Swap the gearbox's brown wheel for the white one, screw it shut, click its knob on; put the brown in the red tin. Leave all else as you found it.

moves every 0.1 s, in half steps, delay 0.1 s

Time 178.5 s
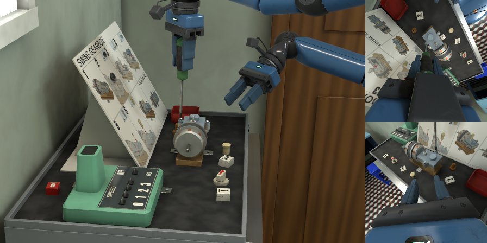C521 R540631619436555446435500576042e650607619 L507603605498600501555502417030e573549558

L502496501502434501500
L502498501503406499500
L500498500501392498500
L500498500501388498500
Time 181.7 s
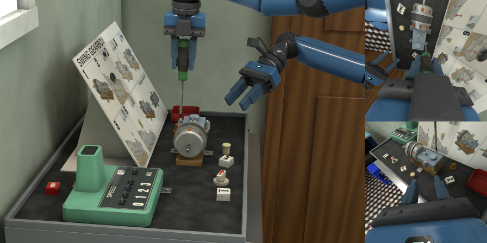C521 R540631619436554446435500576042e650607619 L507603605497600502402497521030e573550558

L503512499496618500500
L501512498496618498500
L501512498496618498500
L503512499496618500500
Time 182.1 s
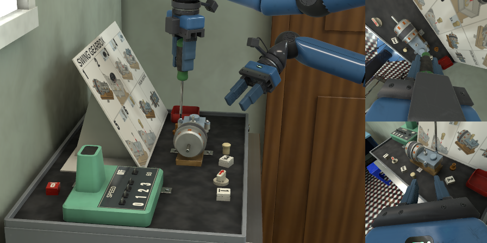C521 R540631618436554446435500576042e650607619 L507603606497600502445497583030e573550558

L504512497496616500500
L504512497496616500500
L504512497496618498500
L504512497496618498500
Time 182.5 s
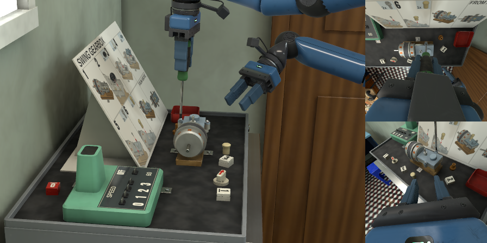C521 R540631618436554446435500576042e650607619 L507604606497600502530499595030e573550558

L504512497496618500500
L504512497496618500500
L504512497496616498500
L502512496496616498500
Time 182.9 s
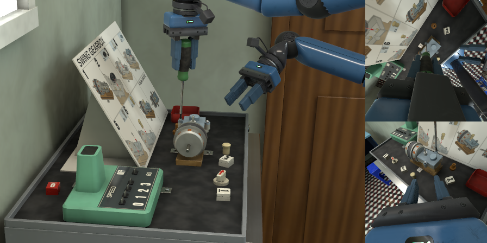C521 R540631618436555446435500576042e650607619 L507604606497600502597502526030e573551558

L502512496496618498500
L503510499496616500500
L503508499496602500500
L501506498496584498500
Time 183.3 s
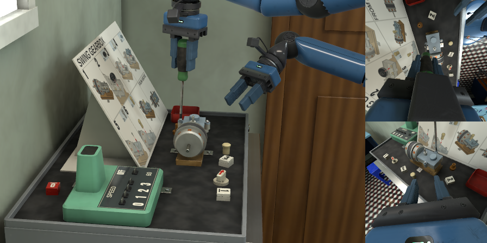C521 R540631618436555446435500576042e650607619 L507604605497600502581503442030e573551558

L501506498499550497500
hold
hold
hold
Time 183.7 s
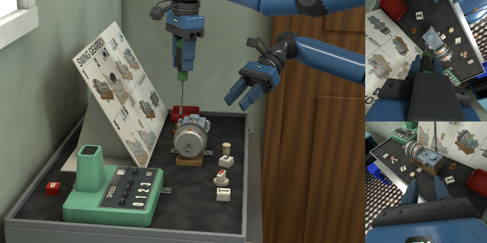C521 R540631619436555446435500576042e650607619 L507604605498600502553503415030e573550558

L500498500498498499500
L499490502499492497500
L499488502499478497500
L500492500500462500500
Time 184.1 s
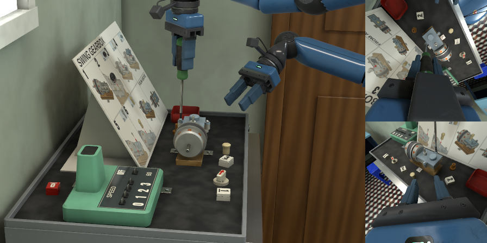C521 R540631619436555446435500576042e650607619 L507602606499600501557502418030e573549558

L502496501502434501500
L502498501503406499500
L500498500503392499500
L500498500503386499500
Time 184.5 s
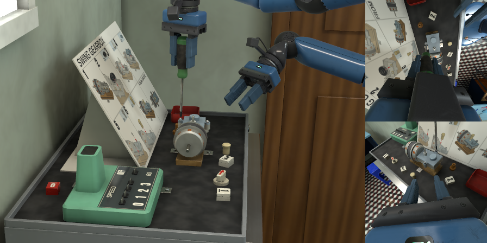C521 R540631619436555446435500576042e650607619 L507602606498600501588502453030e572548558

L500500500501386498500
L500500500501386498500
L500498500503384499500
L502498501503384499500
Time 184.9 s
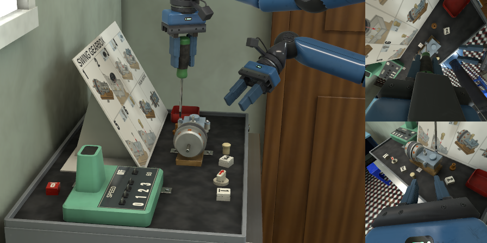C521 R540631619436555446435500576042e650607619 L506602606498600501588501548030e572548559

L500498500503384499500
L500498500503384499500
L500498500503386499500
L500500500503386499500
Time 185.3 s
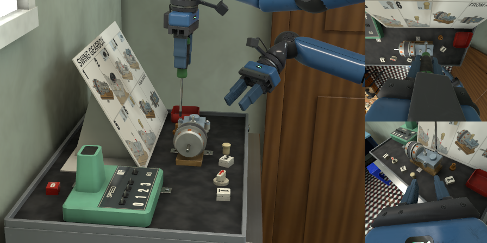C521 R540631619436555446435500576042e650607619 L506602606498600501517499599030e572548559

L498500499503384499500
L499498497503384499500
L501498498503384499500
L503500499503386499500
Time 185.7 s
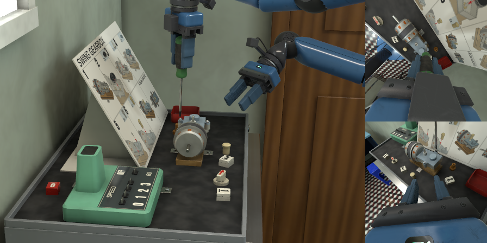C521 R540631619436555446435500576042e650607619 L506602606498600501434498575030e572548558

L501498498503386499500
L500498500503384499500
L500498500503384499500
L503498499501388498500
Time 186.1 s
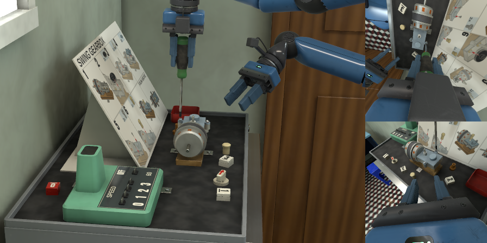C521 R540631619436555446435500576042e650607619 L506602606498600501400498496030e572548558

L503500499501400498500
L500502500503418499500
L501508498502452501500
L504512497500488500500
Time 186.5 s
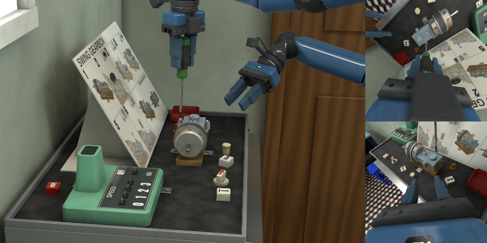C521 R540631619436555446435500576042e650607619 L506603606498600501426500433030e572548558

L503510499500520500500
L504510497498544499500
L504510497498572499500
L504512497497596501500
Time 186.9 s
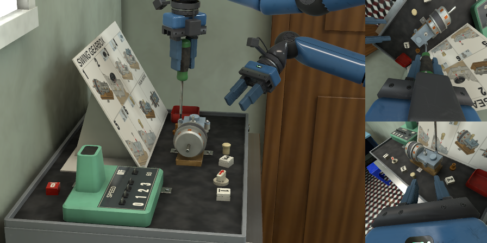C521 R540631618436554446435500576042e650607619 L507604605497600502413499450030e573549558

L503512499496610500500
L503512499496616498500
L501512498496618498500
L501512498496616498500
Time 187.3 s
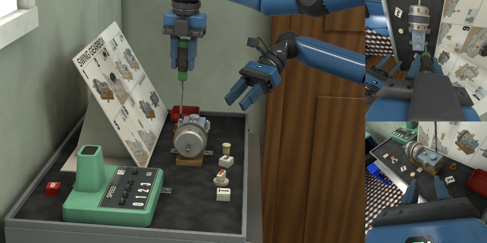C521 R540631618436554446435500576042e650607619 L507604605497600502405497531030e573550558

L503512499496616500500
L504512497496618500500
L504512497496618500500
L503512499496618498500
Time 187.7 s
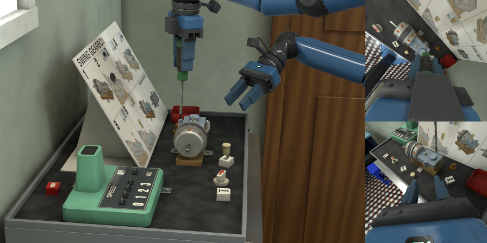C521 R540631619436554446435500576042e650607619 L507604606497600502465497593030e573550558

L503512499496618498500
L504512497496618498500
L504512497496618500500
L504512497496618500500
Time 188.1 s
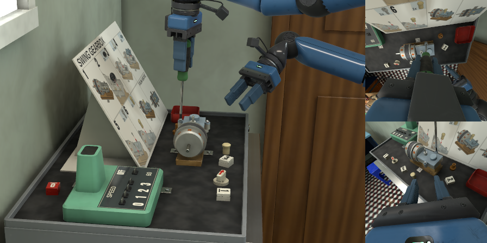C521 R540631618436555446435500576042e650607619 L507604606497600502551500586030e573550558

L504512497496616498500
L504512497496616498500
L504512497496618498500
L504512497496618500500
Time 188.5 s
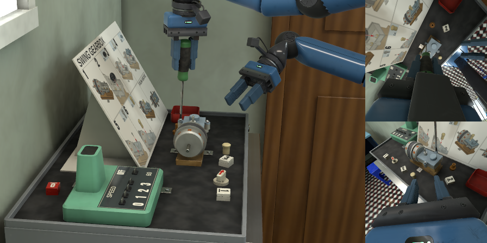C521 R540631618436554446435500576042e650607619 L507604606497600502599502515030e573551558

L504512497496616500500
L501510498496616498500
L501508498496604498500
L501506498496584498500
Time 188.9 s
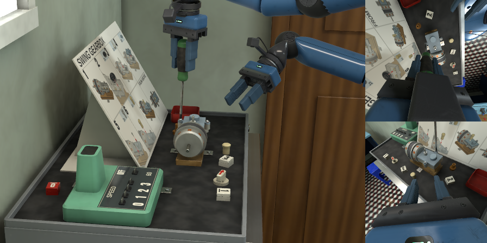C521 R540631618436554446435500576042e650607619 L507604605498600502575503434030e573550558

L501506498498548499500
hold
L503506499498504499500
hold
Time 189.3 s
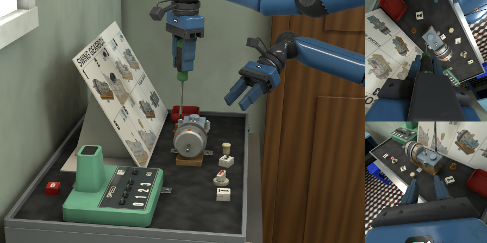C521 R540631619436555446435500576042e650607619 L507604605498600502553503415030e573550558

hold
L500498500501496498500
L498490499501490498500
L499488502501480498500
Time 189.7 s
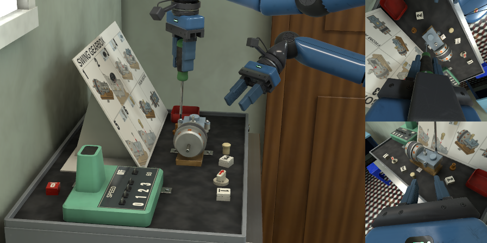C521 R540631619436555446435500576042e650607619 L507604605498600501555502416030e573550558

L502492501500464500500
L502496501500434500500
L502498501503406499500
L500498500503392499500
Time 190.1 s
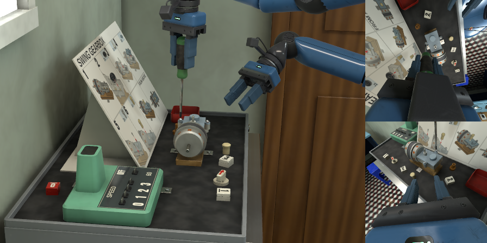C521 R540631619436555446435500576042e650607619 L507602606498600501583502444030e573549558

L500500500503386499500
L500498500503386499500
L500498500502386496500
L500500500502384496500
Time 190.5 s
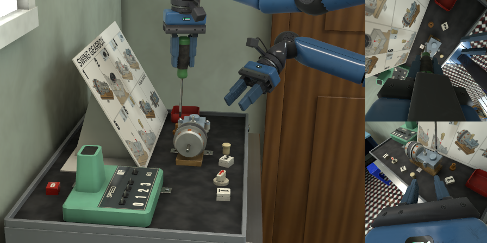C521 R540631619436555446435500576042e650607619 L507602606498600501599502517030e573549558

L500498500503384499500
L500498500503384499500
L500498500503386499500
L500498500503386499500
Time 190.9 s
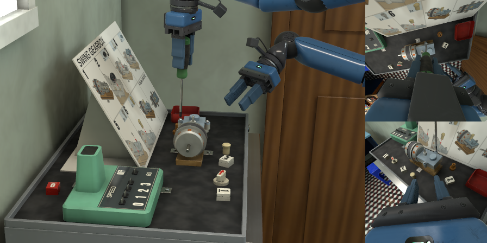C521 R540631619436555446435500576042e650607619 L506602606498600502538499592030e572548558

L501500498501384498500
L501500498501384498500
L500498500503386499500
L500498500503386499500
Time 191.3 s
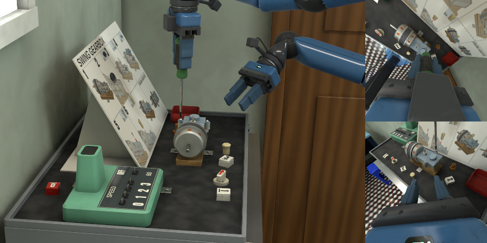C521 R540631619436555446435500576042e650607619 L506602606498600501452498588030e572548558

L501498498503384499500
L501498498503384499500
L501500498501384498500
L500498500501386498500
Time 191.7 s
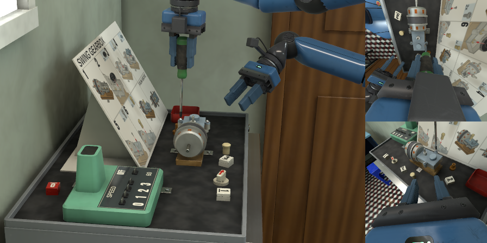C521 R540631619436555446435500576042e650607619 L506602606498600501402498518030e572548558

L500498500502388501500
L502500501502400501500
L503504499503418499500
L503506499501454498500
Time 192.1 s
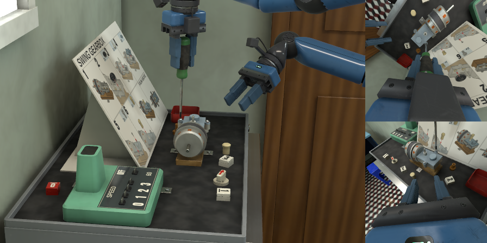C521 R540631619436555446435500576042e650607619 L506602606498600501419499442030e572548558

L502512496500488500500
L503510499500518500500
L504510497498544499500
L504512497498572499500
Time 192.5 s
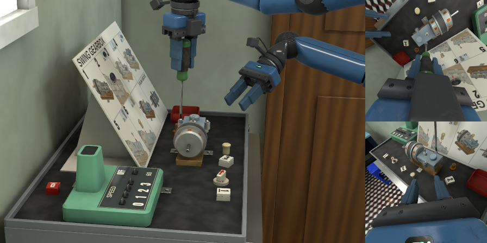C521 R540631618436555446435500576042e650607619 L507604605498600501420499440030e573549558

L504512497498596499500
L504512497496610500500
L503512499496616500500
L503512499496618498500
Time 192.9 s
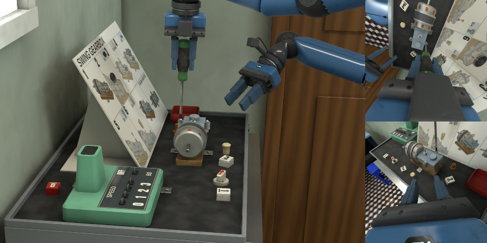C521 R540631618436554446435500576042e650607619 L507604605497600502400497509030e573550558

L503512499496618498500
L503512499496616498500
L503512499496616500500
L504512497496618500500
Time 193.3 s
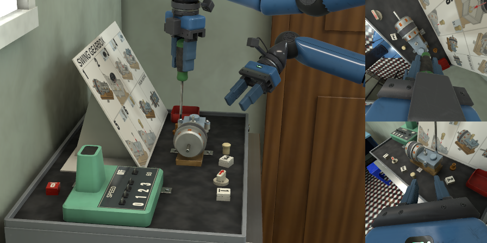C521 R540631618436555446435500576042e650607619 L507604606497600502444497583030e573550558

L504512497496618498500
L502512496496618498500
L504512497496618498500
L504512497496618500500
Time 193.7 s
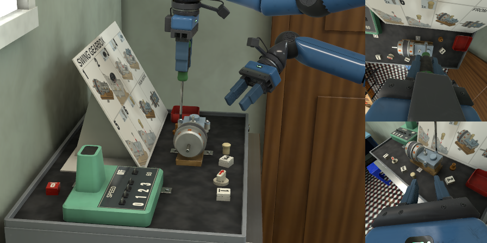C521 R540631618436554446435500576042e650607619 L507604606497600502519499598030e573550558

L504512497496618500500
L503512499496618498500
L503512499496616498500
L504512497496616498500
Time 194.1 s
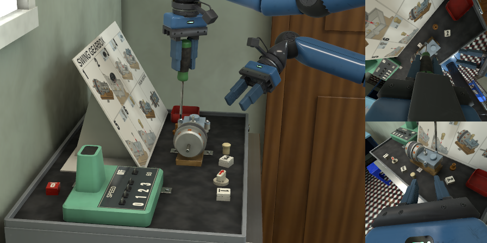C521 R540631618436554446435500576042e650607619 L507604606497600502593502536030e573550558

L504512497496618498500
L504512497496618498500
L504510497496616500500
L504508497498602499500
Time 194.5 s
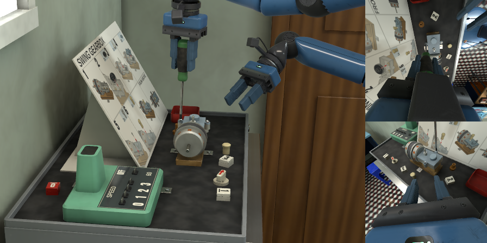C521 R540631618436555446435500576042e650607619 L507604605498600502592503460030e573550558

L501506498498582499500
L501506498498550499500
hold
L501506498499504497500
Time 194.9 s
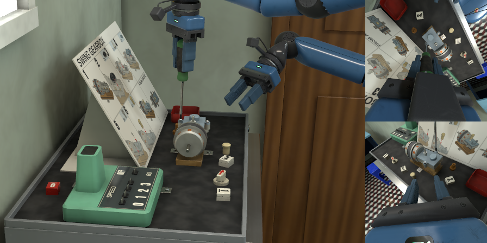C521 R540631618436555446435500576042e650607619 L507604605497600502553503415030e573551558

hold
L503506499
L503504499
L502498501498496499500
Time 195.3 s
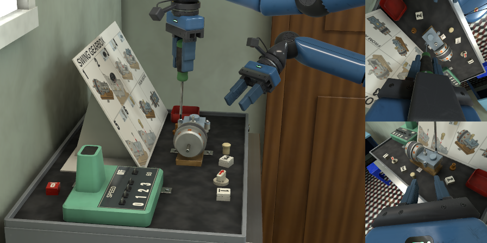C521 R540631619436555446435500576042e650607619 L507604605498600502552502415030e573550558

L499490502498490499500
L500488500501480498500
L500492500503464499500
L502496501503432499500
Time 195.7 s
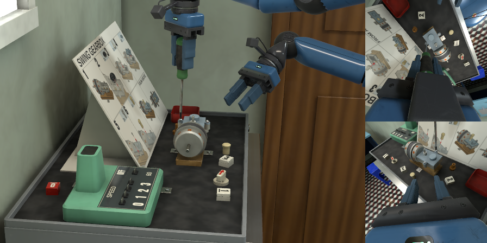C521 R540631619436555446435500576042e650607619 L507603606499600501563502422030e572549558

L502498501501406498500
L500500500501392498500
L500498500503388499500
L500498500503386499500
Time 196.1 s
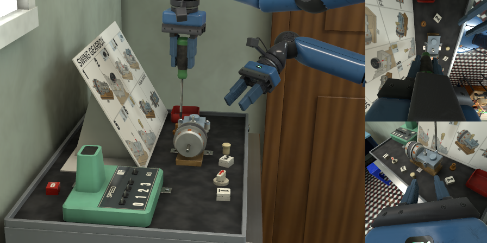C521 R540631619436555446435500576042e650607619 L507602606499600501599502484030e572548558

L500498500501384498500
L500498500501384498500
L500498500503386499500
L500500500503386499500
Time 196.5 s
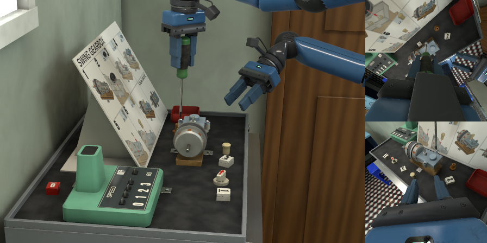C521 R540631619436555446435500576042e650607619 L506602606498600501574500567030e572548559

L500500500503386499500
L500498500503384499500
L500498500501384498500
L500498500501386498500
